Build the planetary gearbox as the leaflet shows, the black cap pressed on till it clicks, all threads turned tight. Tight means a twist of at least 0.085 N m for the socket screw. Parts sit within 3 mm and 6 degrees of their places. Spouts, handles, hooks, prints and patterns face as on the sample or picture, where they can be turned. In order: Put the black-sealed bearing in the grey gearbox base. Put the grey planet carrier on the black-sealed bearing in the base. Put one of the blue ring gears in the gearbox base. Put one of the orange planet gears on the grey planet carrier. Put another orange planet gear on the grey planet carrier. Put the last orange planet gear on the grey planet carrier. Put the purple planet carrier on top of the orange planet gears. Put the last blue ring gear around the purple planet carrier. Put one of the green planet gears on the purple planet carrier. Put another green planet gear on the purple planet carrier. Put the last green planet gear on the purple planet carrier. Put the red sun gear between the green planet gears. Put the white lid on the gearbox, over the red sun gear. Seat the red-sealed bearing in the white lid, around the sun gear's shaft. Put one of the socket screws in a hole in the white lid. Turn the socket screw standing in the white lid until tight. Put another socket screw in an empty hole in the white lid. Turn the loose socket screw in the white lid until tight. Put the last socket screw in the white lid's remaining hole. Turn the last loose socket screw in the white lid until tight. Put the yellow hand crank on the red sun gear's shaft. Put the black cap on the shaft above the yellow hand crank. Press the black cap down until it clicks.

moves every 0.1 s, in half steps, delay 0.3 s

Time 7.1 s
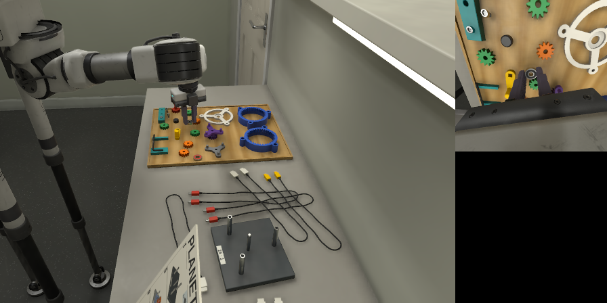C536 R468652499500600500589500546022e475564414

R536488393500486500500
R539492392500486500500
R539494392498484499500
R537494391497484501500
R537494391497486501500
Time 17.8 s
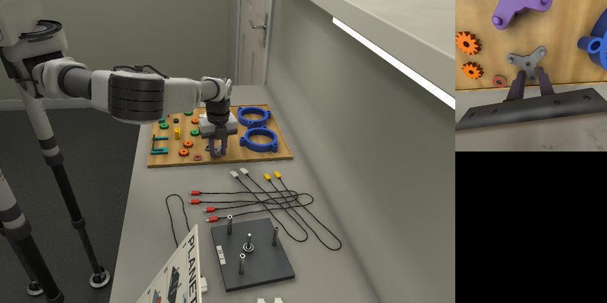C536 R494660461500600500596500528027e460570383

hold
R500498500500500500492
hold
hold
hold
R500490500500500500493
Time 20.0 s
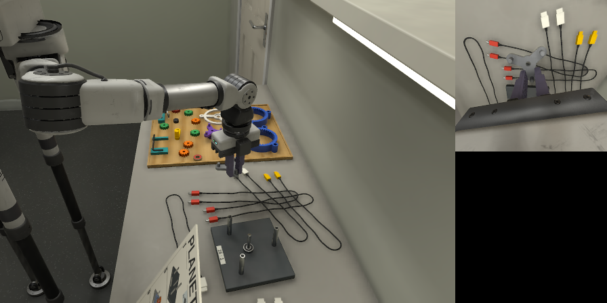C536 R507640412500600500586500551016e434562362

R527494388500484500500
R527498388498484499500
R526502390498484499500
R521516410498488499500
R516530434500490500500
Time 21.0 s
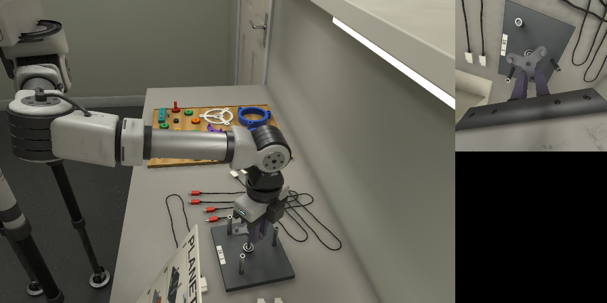C536 R518643365499600501572500570016e429571357

R500502500
R500506500498500499500
R500510500
R500512500
R500512500
R500512500
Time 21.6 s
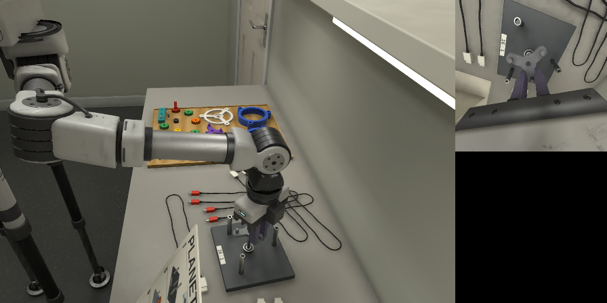C536 R518644365500600500572500570016e429572357

R500512500
R500512500
R500512500
R500512500
R500512500
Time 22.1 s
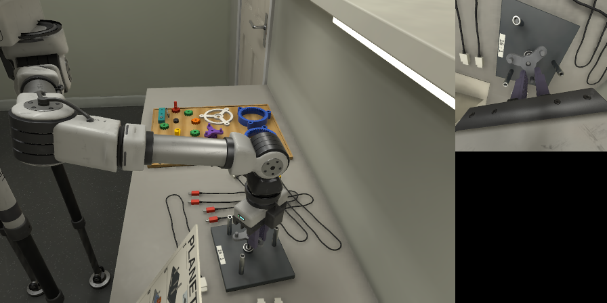C536 R518647365500600500572500570016e429573357

R500510500
R500510500
R500512500
R500512500
R500512500
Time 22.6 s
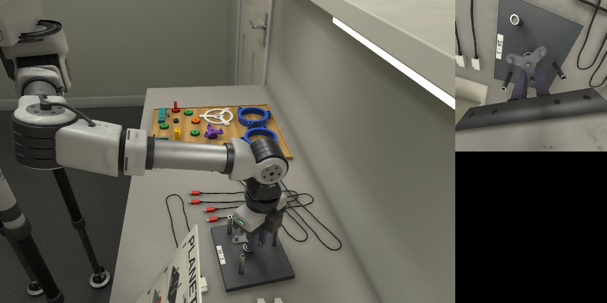C536 R518650365500600500572500570016e429575357

R500512500
R500512500
R500512500
R500512500
R500510500
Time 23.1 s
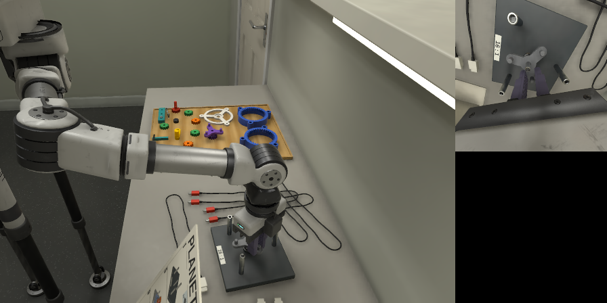C536 R518653365500600500572500570016e430576357

R500510500
R500508500500500500510
R500504500500500500507
R500502500
hold
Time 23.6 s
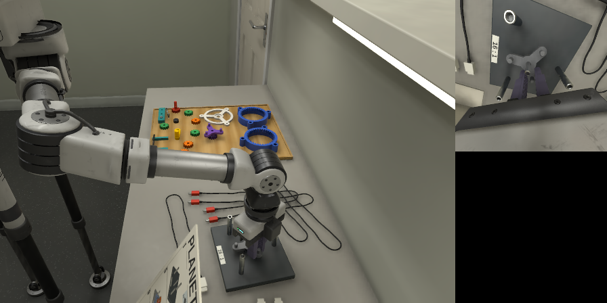C536 R518656365500600500572500570016e430578357

hold
hold
hold
hold
R500486500
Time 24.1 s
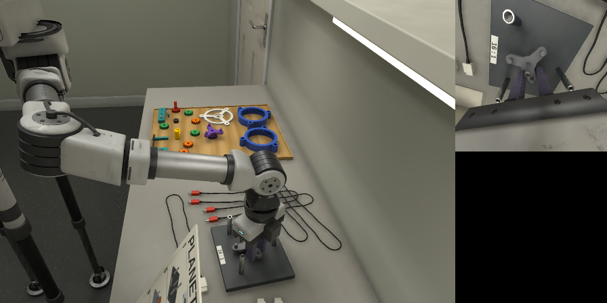C536 R518656365500600500572500570023e430578357

R500468500
R500440500
R501422507
R502428539500494500500
R503452578500490500500
R504478603500488500500
R504494612500488500516
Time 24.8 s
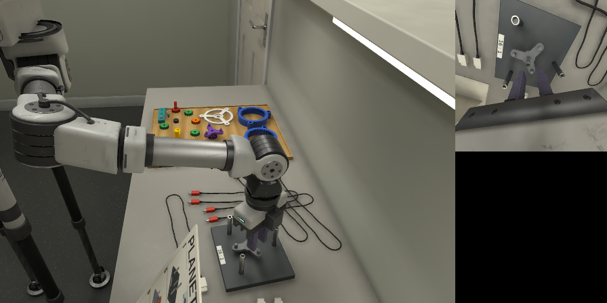C536 R518646365500600500572500569023e429573357

R504504612502486501500
R505506615502486501500
R506506613500486500500
R505504615500486500500
R504504612500486500500
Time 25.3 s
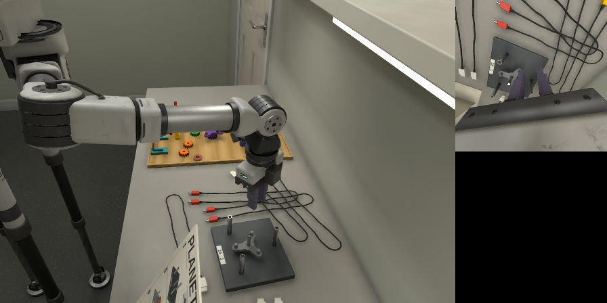C536 R519640390500600500564500577028e434568361

R503506614502486501500
R506506613502486501500
R505506615502486501500
R503504614500486500500
R503504614500486500500
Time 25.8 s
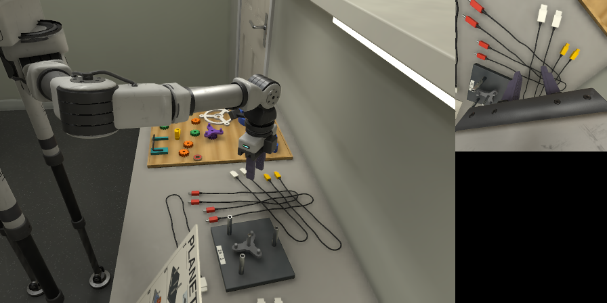C536 R520641419500600500554500584039e446568369

R504504612500486500500
R506506613501486498500
R504506612501486498500
R504504612500486500500
R504504612500486500500
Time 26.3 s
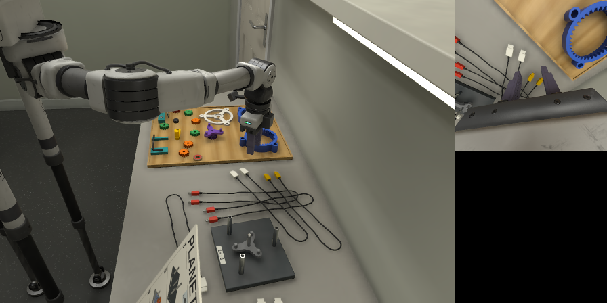C536 R521642448499600500543501590039e460569383

R505506615500486500500
R503506614502486501500
R504508612502486501500
R503514605501486498500
R504522594501488498500
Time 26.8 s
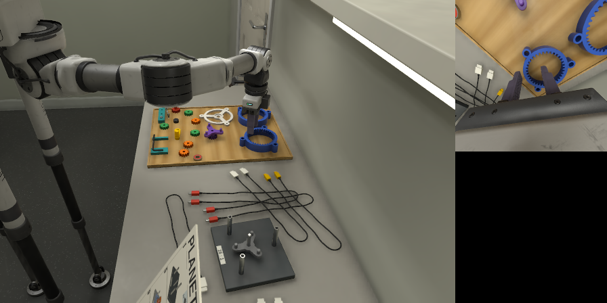C536 R522643477500600499532501595039e472571403

R501528564501492498500
R502528532
R501516512
R501506503500500500500
hold
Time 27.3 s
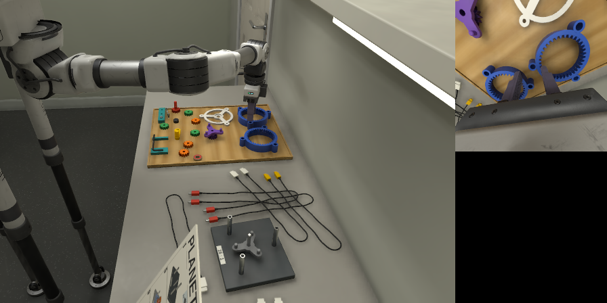C536 R522648502500600500521500598039e479575424

hold
hold
R500508500
R500518500
R500530500
R500534500
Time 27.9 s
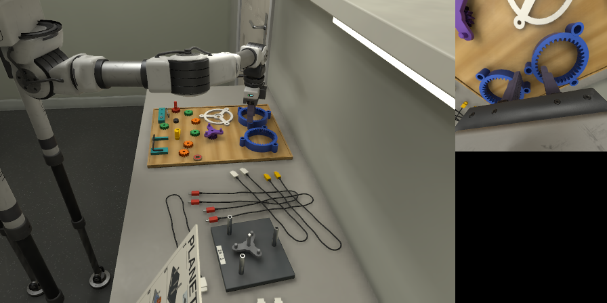C536 R522650503500600500521500598039e479577425

R500526500
hold
hold
R500498500500500500461
hold
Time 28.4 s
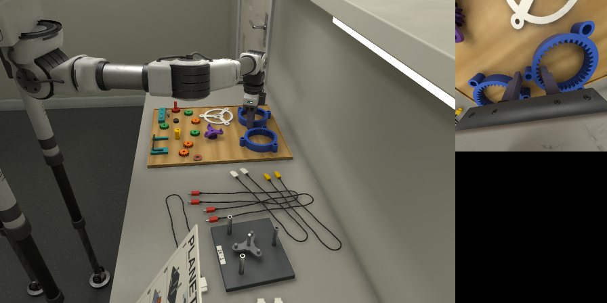C536 R522657503500600500521500598039e479580426

hold
hold
hold
hold
hold
hold
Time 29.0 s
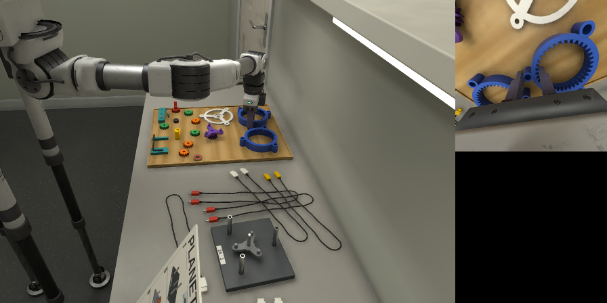C536 R522657503500600500521500598030e479580426

R500492500
R500484500
R500466500
R500452496
R497434474
R497428445
R492444413
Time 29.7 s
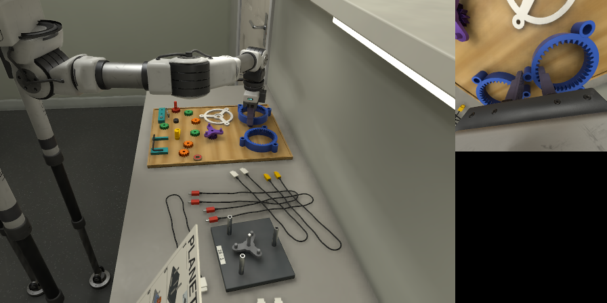C536 R522652503500600500521500598030e479578425

R492468397502502501500
R489486389
R490492387499502502500
R491496385499502502500
R491496385
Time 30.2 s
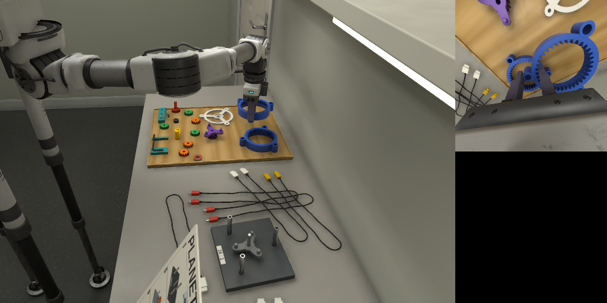C536 R521639485500600500521500598030e475570410

R491494385500502500500
R490494387
R490494387500502500500
R490494387500502500500
R491494385500502500500
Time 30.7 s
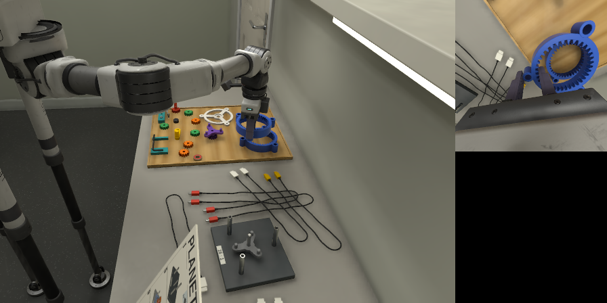C536 R518638455500600500523500597030e463568387

R491494385500502500500
R490494387
R490494387500502500500
R490494387
R491494385500502500500
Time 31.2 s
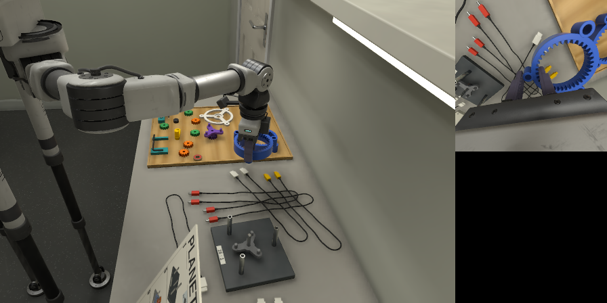C536 R516636426500600500524500597030e448567370

R491494385
R488494386500502500500
R488494386
R490494387498502499500
R490496387
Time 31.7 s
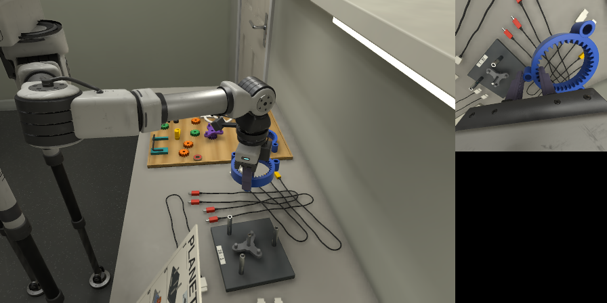C536 R514635397500600501525499597030e433567360

R490498387500504500500
R490504392
R491512403
R495522435
R497524465
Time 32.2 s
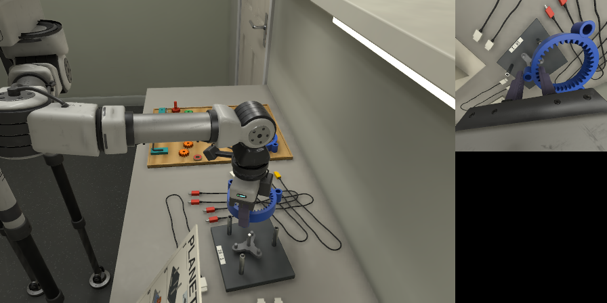C536 R511634367500600501528499596030e422568355

R500516487
hold
hold
hold
R499502502
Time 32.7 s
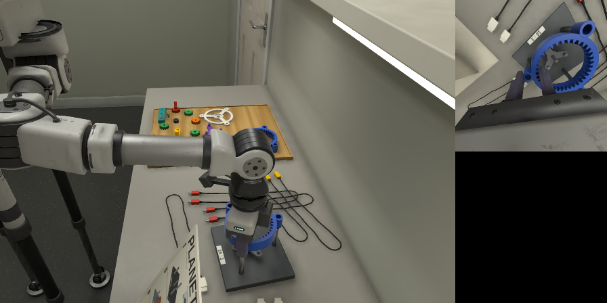C536 R510639355500600500528500596030e420572354

R499506502
R500508500
R500510500
R500510500
R500512500
R500512500
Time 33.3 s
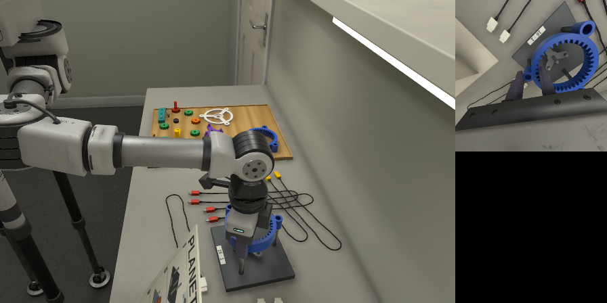C536 R510640355500600500528500596030e420572353

R500512500
R500510500
R500510500
R500510500
R500510500
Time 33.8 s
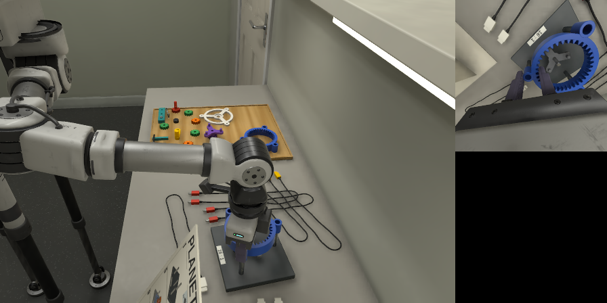C536 R510643355500600501528500596030e420574353

R500510500
R500512500
R500512500
R500512500498500499500
R500510500
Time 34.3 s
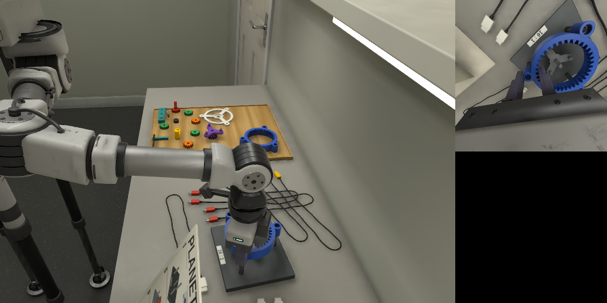C536 R510646355500600500528500596030e420575353

R500510500
R500510500
R500512500
R500512500
R500510500
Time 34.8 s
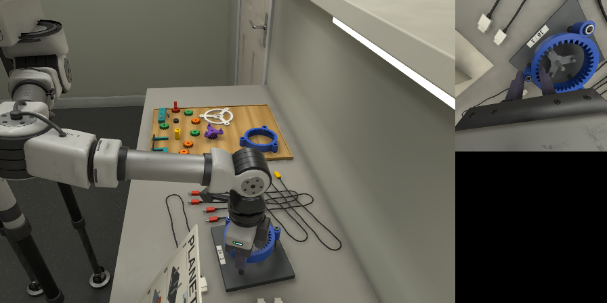C536 R510649355500600500528500596030e420577353

R500510500
R500510500
R500512500
R500512500
R500512500
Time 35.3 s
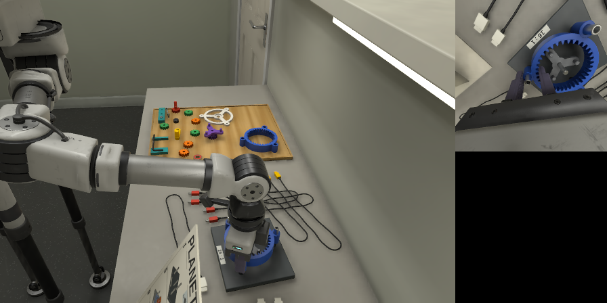C536 R510652355500600500528500596030e421578353

R500510500
R500508500500500500510
R498504499500500500507
hold
hold
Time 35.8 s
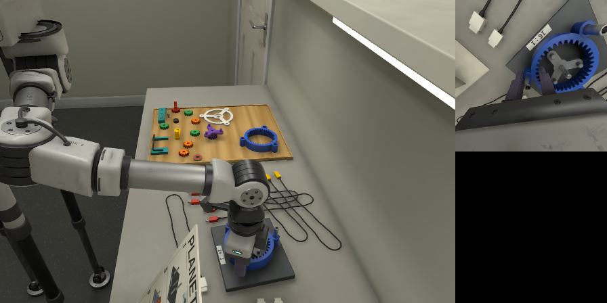C536 R510655355500600500528500596030e421580353

hold
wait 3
R500488500
R502474501
R500448500
R498430508502502501500
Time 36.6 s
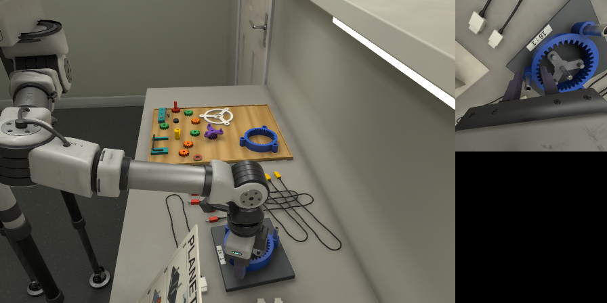C536 R510655355500600500528500596037e421580353

R486432540502506501500
R474454579500512500500
R466478604500514500500
R462494611500516500506
R463504613502518501500
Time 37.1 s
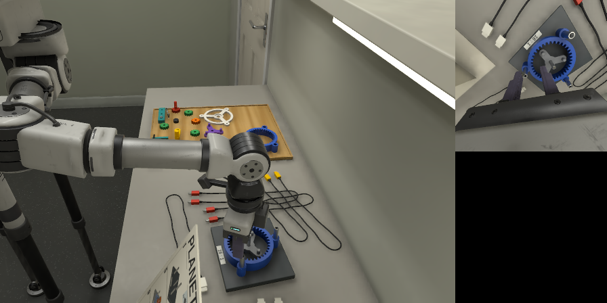C536 R508641360500600500531500595037e419573353

R462506615502518501500
R462506615502516501500
R462506615500516500500
R462506615500518500500
R462506615502518501500
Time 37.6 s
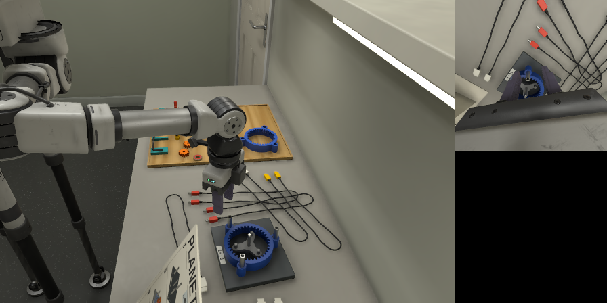C536 R498640389500600500545500589043e416568353

R462506615502516501500
R463506613502516501500
R463506613502518501500
R460506614502518501500
R460506614500518500500
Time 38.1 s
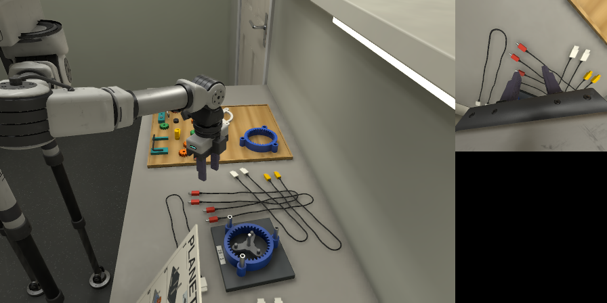C536 R488642418500600500557500582043e423565356

R460506614500518500500
R462506615502518501500
R463506613502516501500
R463508609500516500500
R465512601500516500500
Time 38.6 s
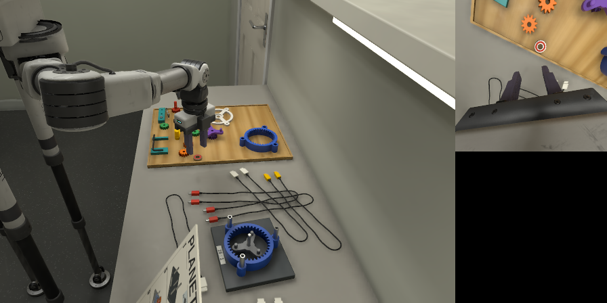C536 R478643448500600499570500572043e440563366

R474514574
R484516546502506501500
R494510521
hold
hold
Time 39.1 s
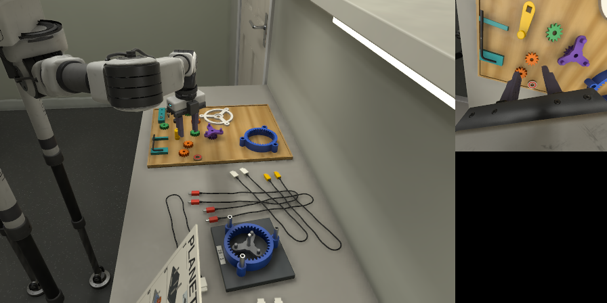C536 R470646471500600499577500563043e459564384

hold
R501512498
R500526500
R500542500
R500550500
R501544498
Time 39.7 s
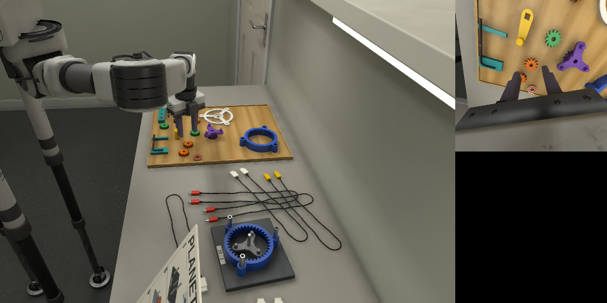C536 R469649473500600500578500562043e461565386

R500528500
R500512500
hold
hold
R500500500500500500494
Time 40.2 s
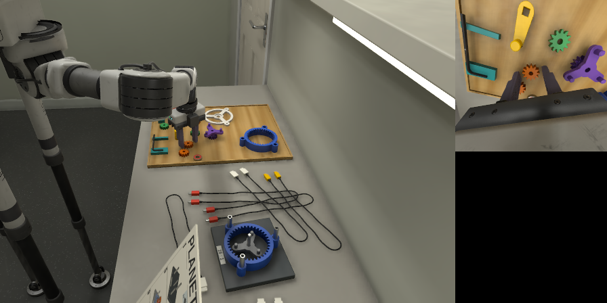C536 R469658473500600500578500562043e463571387

hold
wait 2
R500500500500500500494
hold
R500500500500500500494
hold
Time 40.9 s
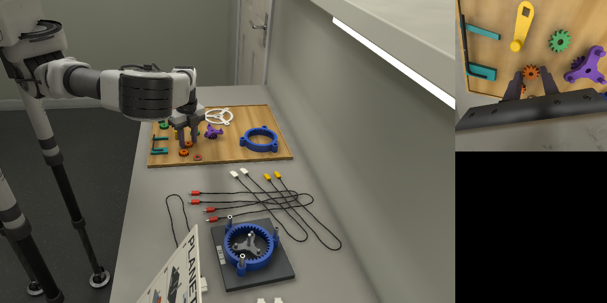C536 R469658473500600500578500562033e463571387

R500500500500500500494
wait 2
R500490500
R500476500
R500454500
R503436495500498500500
R512432468500494500500
R522440435500488500500
R531460408500484500500
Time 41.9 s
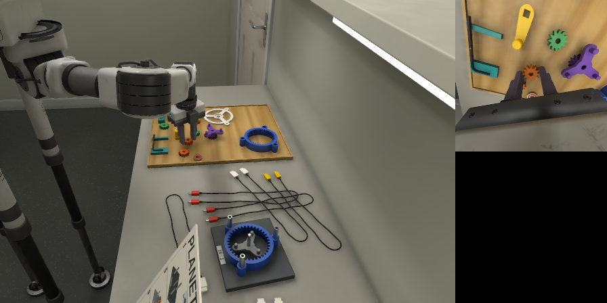C536 R469654473500600500578500562032e462568386

R536478397500484500500
R538490394500484500500
R538494394500482500500
R537494391498482499500
R537494391498484499500
